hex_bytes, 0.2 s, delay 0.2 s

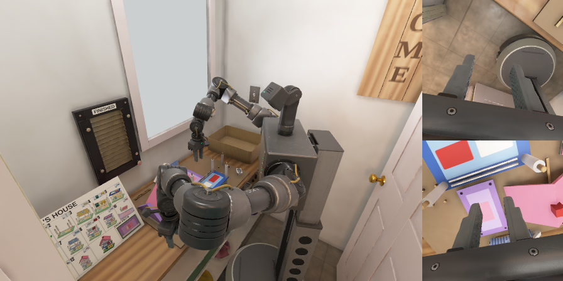R -79 645 974, -1 100 -1, -66 -1 -75, 29. L -145 682 492, 0 100 1, 28 -1 96, 46. Base. Camera 924, -1 48 88, 100 1 0

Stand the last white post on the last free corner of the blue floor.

7B45CD8DA7EF7FB69DAC4800800800800800800947800800800
